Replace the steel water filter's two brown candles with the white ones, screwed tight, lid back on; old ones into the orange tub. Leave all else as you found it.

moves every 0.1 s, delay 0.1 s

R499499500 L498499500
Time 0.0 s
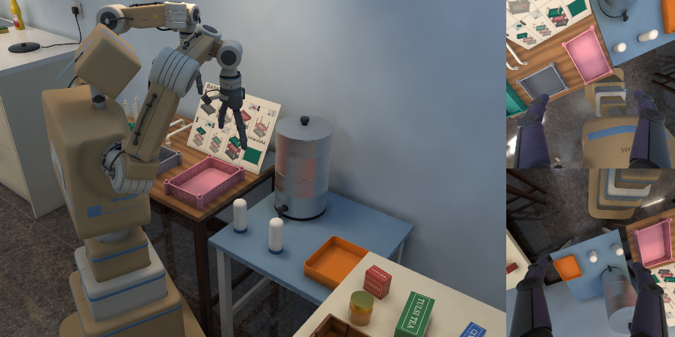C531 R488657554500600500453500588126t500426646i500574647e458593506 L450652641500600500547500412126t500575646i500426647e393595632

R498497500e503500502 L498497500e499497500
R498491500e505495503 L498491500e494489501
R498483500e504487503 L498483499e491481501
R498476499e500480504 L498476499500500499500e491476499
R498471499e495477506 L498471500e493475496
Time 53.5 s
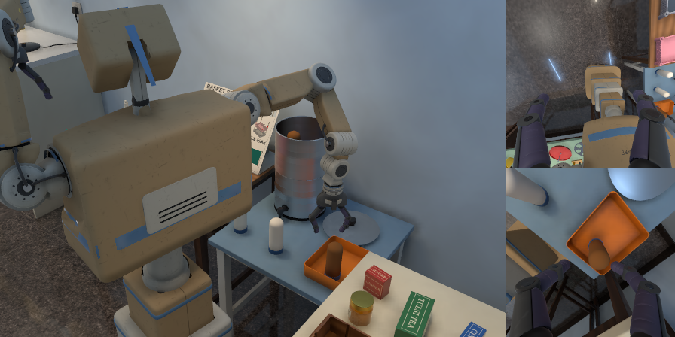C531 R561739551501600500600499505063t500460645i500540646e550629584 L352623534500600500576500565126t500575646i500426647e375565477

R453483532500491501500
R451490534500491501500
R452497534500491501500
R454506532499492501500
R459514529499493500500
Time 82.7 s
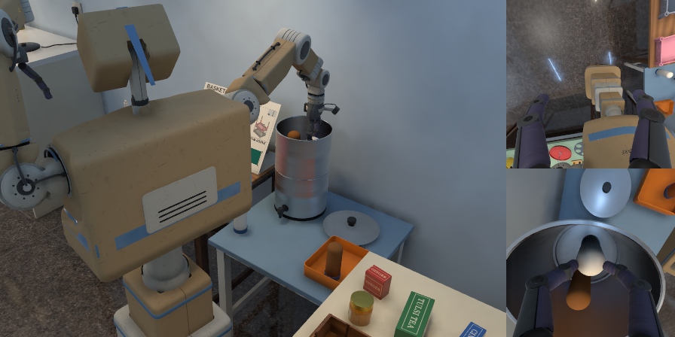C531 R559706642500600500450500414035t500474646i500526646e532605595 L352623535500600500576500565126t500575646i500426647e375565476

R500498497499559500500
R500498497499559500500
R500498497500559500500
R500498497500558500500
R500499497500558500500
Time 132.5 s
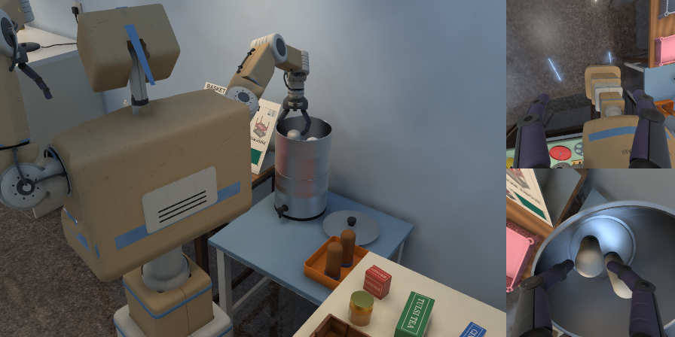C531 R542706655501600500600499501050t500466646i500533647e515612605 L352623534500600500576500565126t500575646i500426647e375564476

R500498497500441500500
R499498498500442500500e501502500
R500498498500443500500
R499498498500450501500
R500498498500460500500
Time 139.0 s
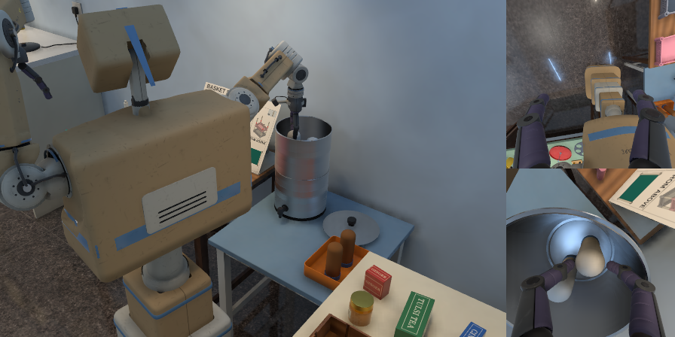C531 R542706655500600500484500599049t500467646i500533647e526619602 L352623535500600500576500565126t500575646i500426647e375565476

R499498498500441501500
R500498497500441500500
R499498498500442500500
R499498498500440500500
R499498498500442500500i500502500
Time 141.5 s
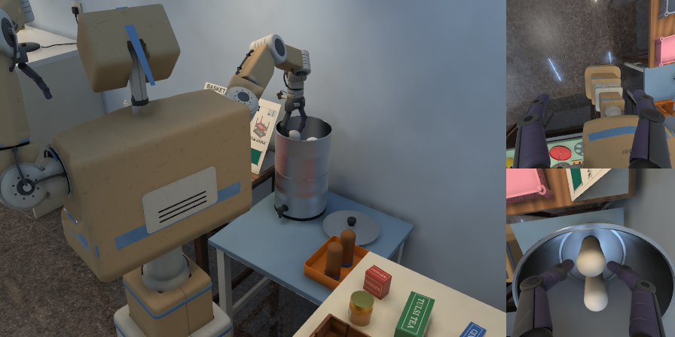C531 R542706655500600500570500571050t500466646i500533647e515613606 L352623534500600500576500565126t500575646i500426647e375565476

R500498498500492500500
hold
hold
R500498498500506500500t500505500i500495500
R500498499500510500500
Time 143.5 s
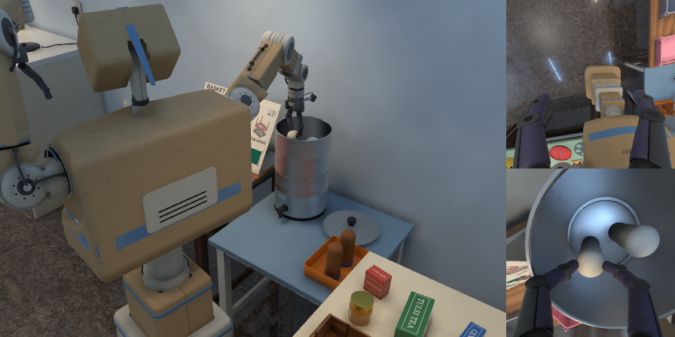C531 R542706655501600500528499404034t500474645i500525646e521609602 L352623534500600500576500565126t500575646i500426647e375565476

R498498498500558500500
R498498499500558500500
R498498499501558500500
R498498500501557500500
R498498500500559500500
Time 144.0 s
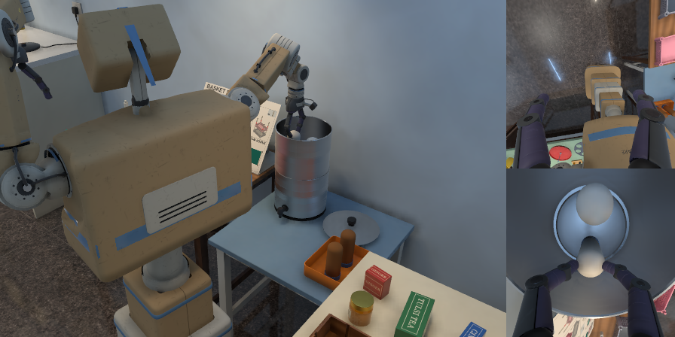C531 R542706655500600500430500429034t500474645i500525646e525612601 L352623534500600500576500565126t500575646i500426647e375565476

R499498500500559500500
R499498500501557500500
R499499500501557500500
R500500500501558500500
R500500500500559500500
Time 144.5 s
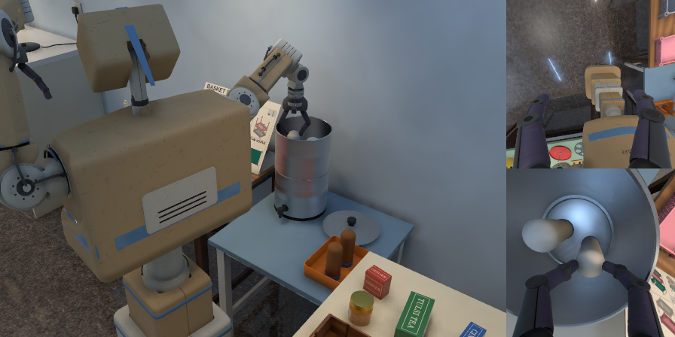C531 R542706655500600500404500528034t500474645i500525646e526617602 L352623534500600500576500565126t500575646i500426647e375565476

R500501500500557500500
R501501500500550500500
R501501499501540500500
R501501499501532499500
R501501499500526499500e499499501
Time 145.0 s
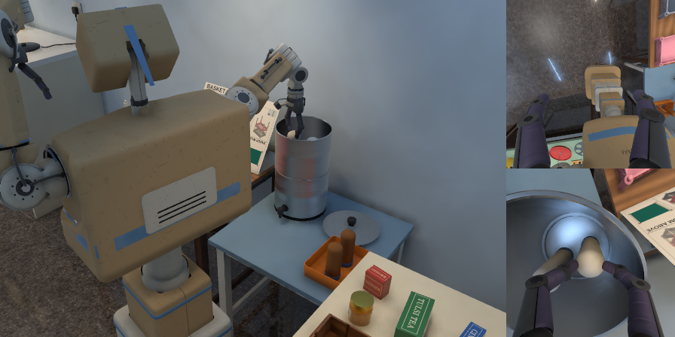C531 R541706655499600500463499593034t500474645i500525646e526621603 L352623534500600500576500565126t500575646i500426647e375565477

R502501499500524500500
R502501498500524500500
R502501498500524500500
R501501498500524499500
R502501498500523499500e500501501
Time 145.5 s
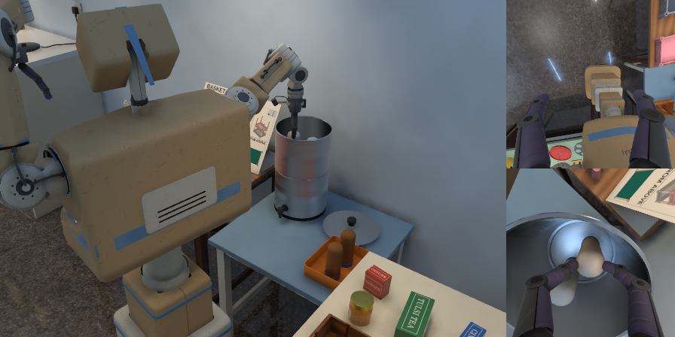C531 R541706655499600500507500600034t500474645i500525646e526621603 L352623534500600500576500565126t500575646i500426647e375565477

R502501498500523500500
R502501498500518500500
R500498498500498500500
hold
hold
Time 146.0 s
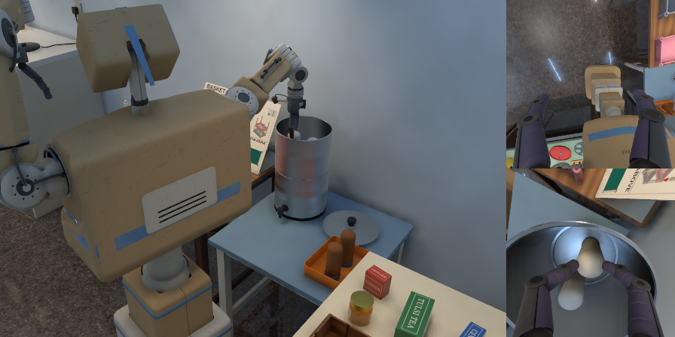C531 R542706656499600500525500597034t500474645i500525646e526621603 L352623535500600500576500565126t500575646i500426647e375565476

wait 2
R500498498t500523491i500466485
R500497498t500510497i500485495
R500496498t500499500i500501500
R500493497t500497500i500503500
R500486497t500496500i500504500
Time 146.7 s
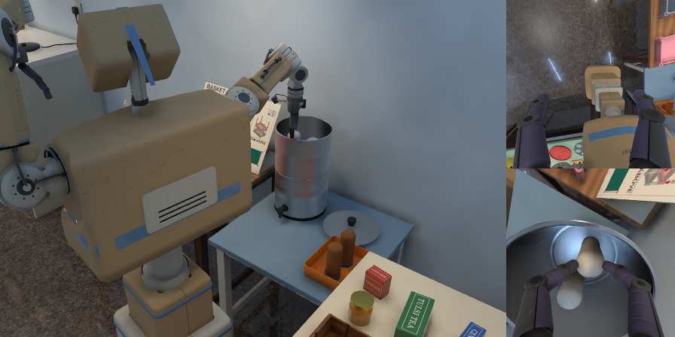C531 R542706656499600500525500597036t500473645i500526646e526620603 L352623535500600500576500565126t500575646i500426647e375565476

R501477496500499499500t500493500i500507500
R505466492500498497500t500495500
R510457486499498496500e501475493
R520455477498498494500t500499501e507468486
R530458470498500493500e512466480
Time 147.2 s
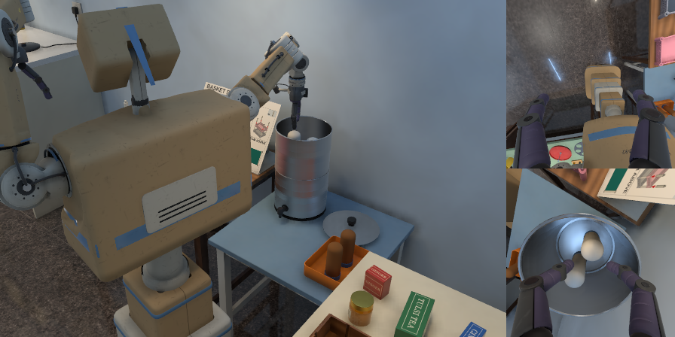C531 R544693653502600500523500597050t500466645i500533646e527612600 L352623535500600500576500565126t500575646i500426647e375565476

R539470465498502493500e517473477
R544484463498503492500e518480477
R545501461497504491500e520490478
R545514458497505491500e525500478
R538526458497503491500e526507478
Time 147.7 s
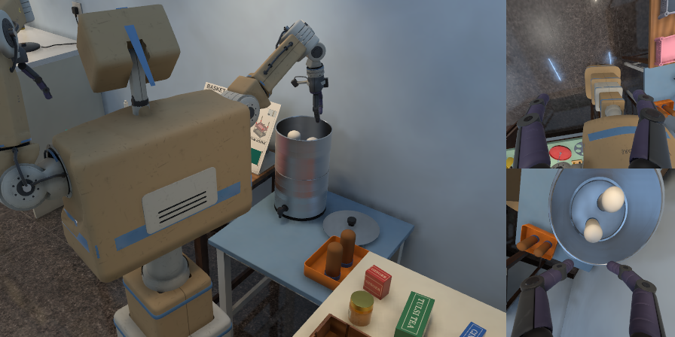C531 R565681636515599497526499597051t500466646i500533646e537600587 L352623534500600500576500565126t500575646i500426647e375565476

R531536457497500490500e525509478
R521541459497495490500e520510482
R514546460498491491500e515510487
R509552464498486491500
R506556469499483491500
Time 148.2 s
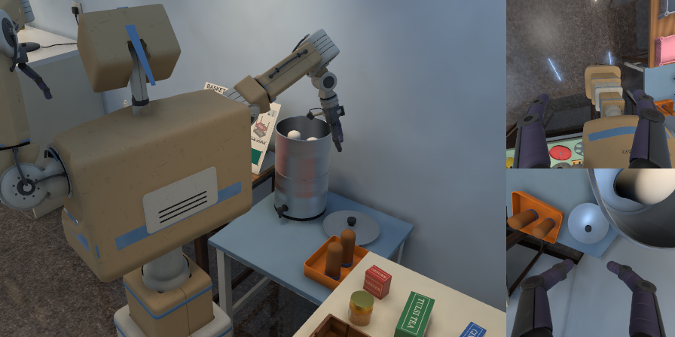C531 R580701615531595493522500598051t500466646i500533646e549603576 L352623534500600500576500565126t500575646i500426647e375565477

R503558477500480491500
R501561482501478491500
R501561489501479492500
R502563493502481492500
R505560498503484493500
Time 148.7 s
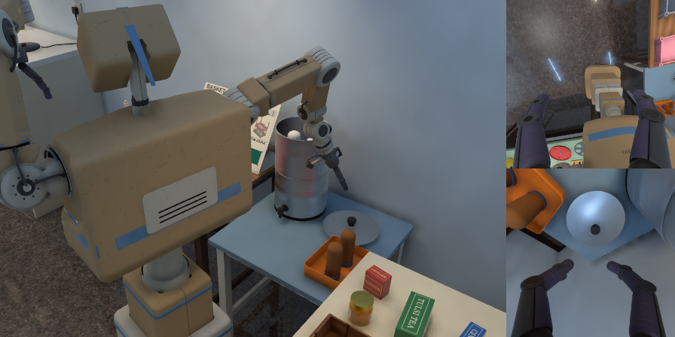C531 R582733604546588506487500599051t500466646i500533646e551619581 L352623534500600500576500565126t500575646i500426647e375565477

R507558501503487493500
R509550503502490494500
R511541505502493496500
R512529505
R510519504501498499500
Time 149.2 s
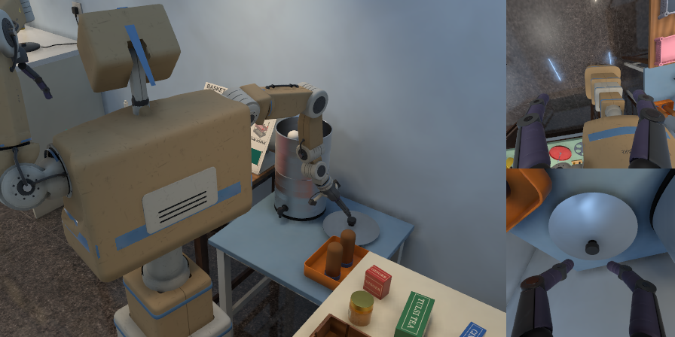C531 R586762606553583519466500594051t500466646i500533646e545647587 L352623535500600500576500565126t500575646i500426647e375565476

R506508502
hold
hold
hold
hold
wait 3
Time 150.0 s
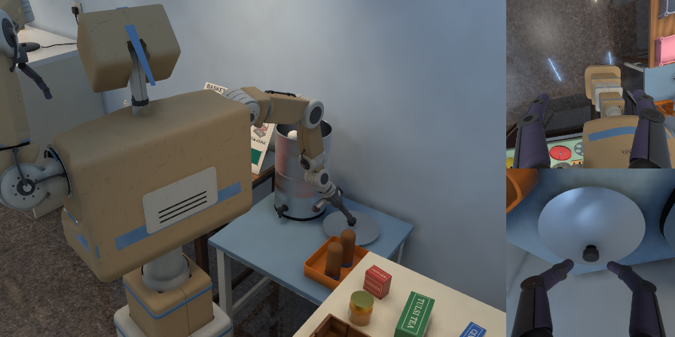C531 R589767607554582521464500593051t500466646i500533646e543654586 L352623534500600500576500565126t500575646i500426647e375565477

hold
R501498500
hold
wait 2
R504506501t500505500i500496501
R508513503
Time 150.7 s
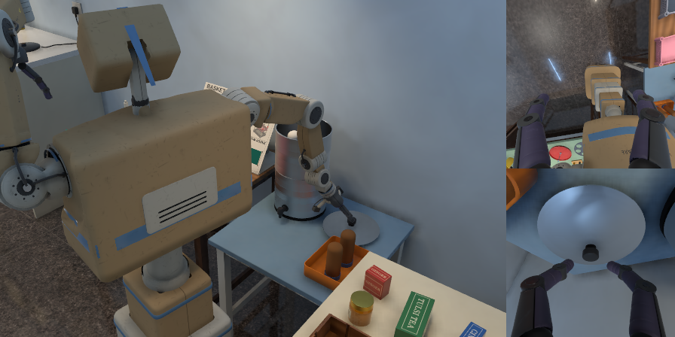C531 R589767607554582521464500593051t500466646i500533646e543654586 L352623534500600500576500565126t500575646i500426647e375565477

R511516504t500505500i500495500
R511515504t500506500i500494500
R509512502t500506500i500494500
R505507501t500506500i500495500
R502502500t500506500i500494500
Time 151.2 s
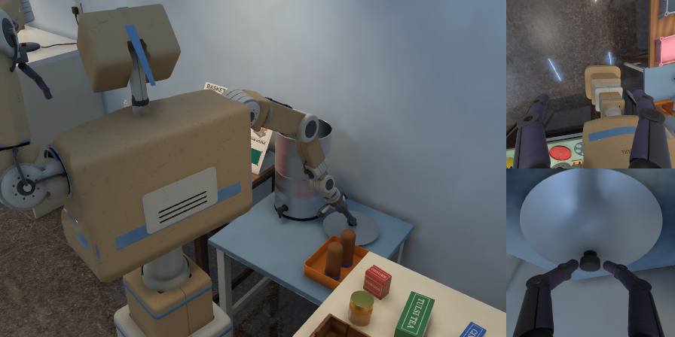C531 R595776609553582520464500593035t500474646i500526647e539666583 L352623535500600500576500565126t500575646i500426647e375565477

Rt500501500i500494500
Rt500505498i500493498
Rt500516494i500477491
Rt500526488i500465482
Rt500528487i500461479
Rt500528487i500461479
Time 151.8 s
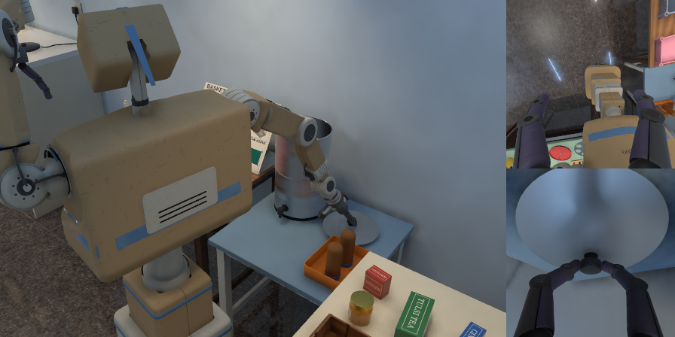C531 R595777610553582521464500593026t500479645i500522646e538667582 L352623535500600500576500565126t500575646i500426647e375565477

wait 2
R500490499
R500480499
R503466501
R505455501
R509444502
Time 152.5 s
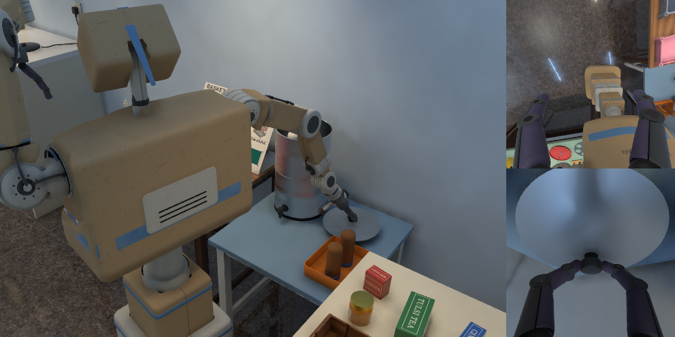C531 R596770610554582521464500593026t500479645i500522646e542659585 L352623535500600500576500565126t500575646i500426647e375565477

R511437502499502500500
R512435502499504500500
R512436503500506500500
R513435503500507500500e508449487
R511436502500508500500
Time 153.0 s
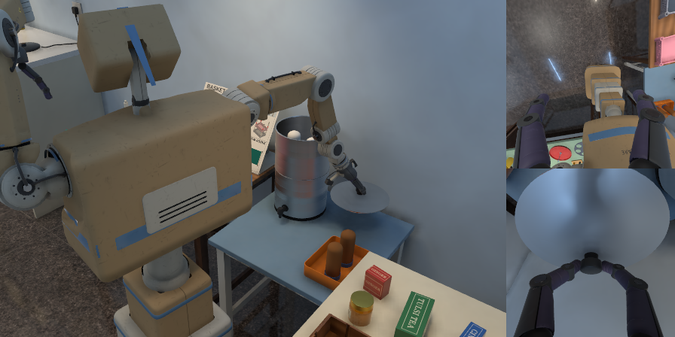C531 R601739611555582518469500595026t500479645i500522646e549628585 L352623534500600500576500565126t500575646i500426647e375565477

R510434501500509500500
R507433501500508500500
R501434503500505500500
R495436505
R486438509500499500500
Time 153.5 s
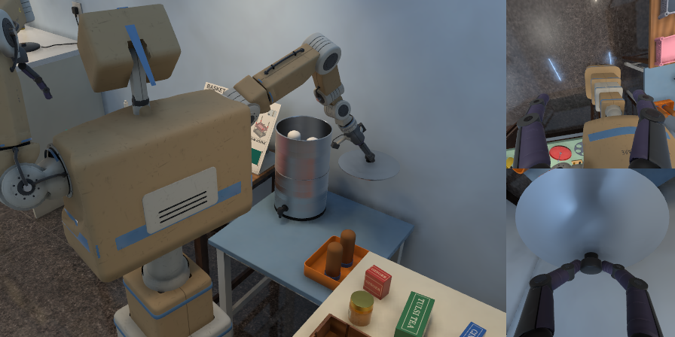C531 R604705613557582511481500598026t500479645i500522646e549603575 L352623534500600500576500565126t500575646i500426647e375565477

R477441514500495500500
R469450520500491500500e480470494
R462457525499488500500
R457465529499486500500
R453471531500484500500
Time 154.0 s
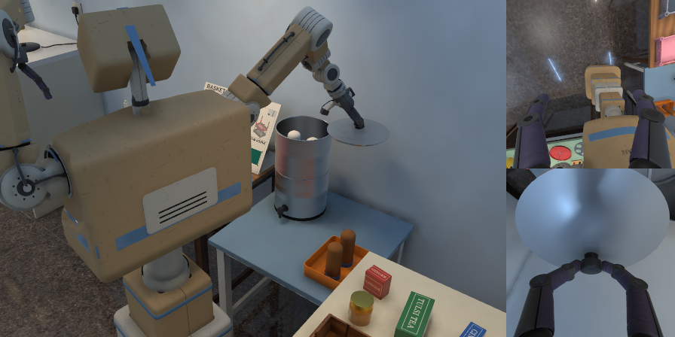C531 R591678622555582517470500595026t500479645i500522646e540585569 L352623534500600500576500565126t500575646i500426647e375565477

R450481530500485501500
R448491530500486501500e491499511
R449501529501488500500e493507518
R450511526501490500500e490510525
R458520520500493501500
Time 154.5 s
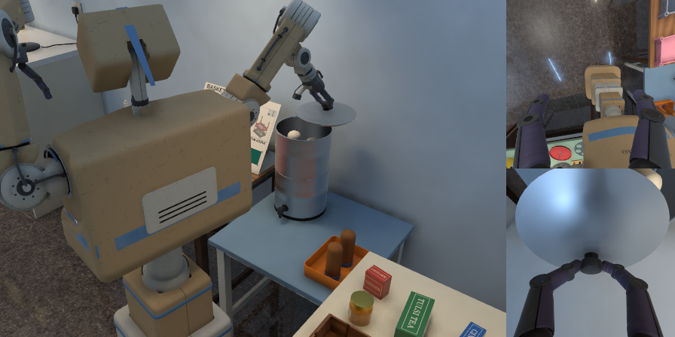C531 R565671640549582531446500584026t500479645i500522646e534581573 L352623534500600500576500565126t500575646i500426647e375565477

R467525515500495501500
R481527508
R490526502501498500500
R496521499
R499515498
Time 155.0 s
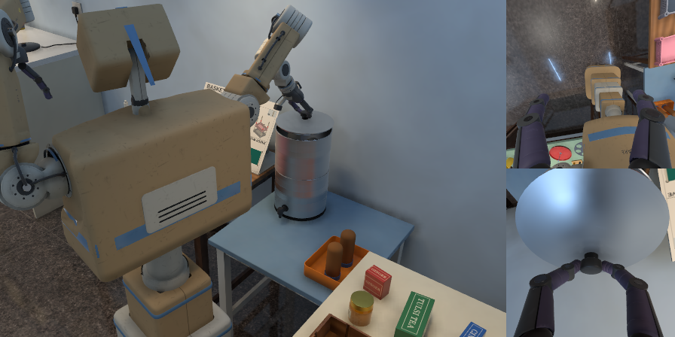C531 R550685648546582534439501580026t500479645i500522646e530589585 L352623535500600500576500565126t500575646i500426647e375565476

R500508498
R500502498
R500499498
hold
hold
hold
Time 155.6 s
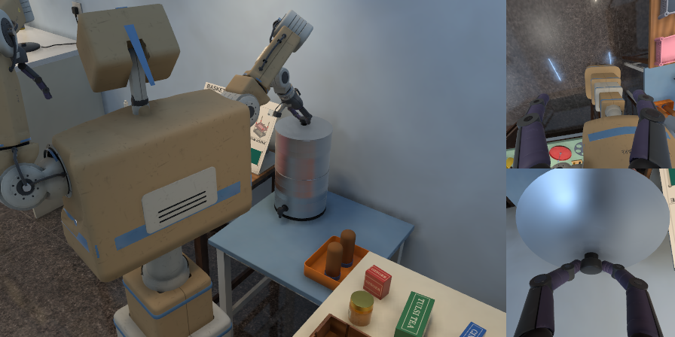C531 R550690648546582535439500579026t500479645i500522646e531593587 L352623534500600500576500565126t500575646i500426647e375565476

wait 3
R500498498t500514495i500478492
R499495498t500499500i500499500
R498491497t500498500i500502500
R497484495t500497500i500504500
R495474491t500490500i500510500e494482489
R493465486t500482500i500518500e494477483
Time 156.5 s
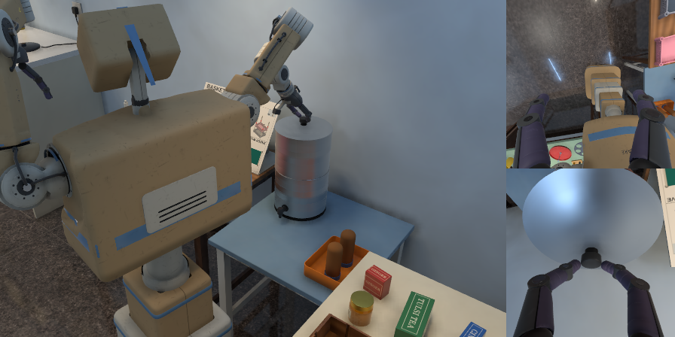C531 R549685647546582535439500579033t500476646i500525647e531590586 L352623535500600500576500565126t500575646i500426647e375565476

R492462482i500515500e502481479
R492463481i500509500e510488478
R494470484t500497500e511495483
R496480488e509500489
R498490493e505502496
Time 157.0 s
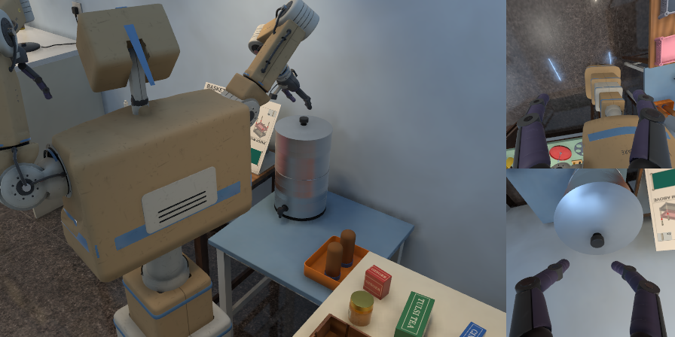C531 R545668639546582536439500579065t500459646i500540647e533581574 L352623534500600500576500565126t500575646i500426647e375565476

Re501502501
R500498498
hold
hold
hold
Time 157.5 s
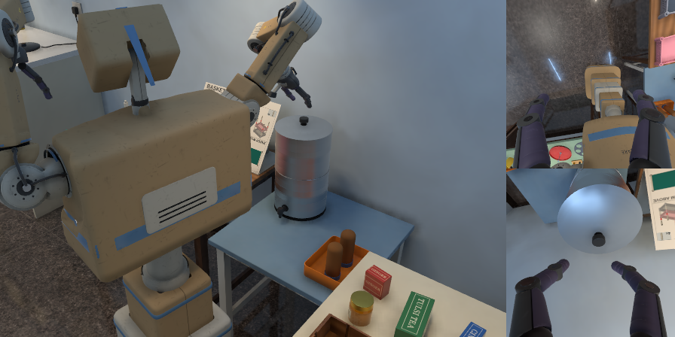C531 R545667638546582535439500579065t500458646i500541647e535582573 L352623535500600500576500565126t500575646i500426647e375565477

hold
hold
hold
hold
hold
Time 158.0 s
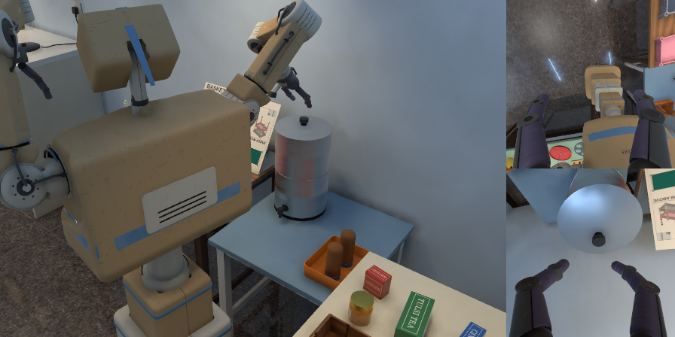C531 R545667638546582535439500579065t500458646i500541647e535582573 L352623534500600500576500565126t500575646i500426647e375565477

done
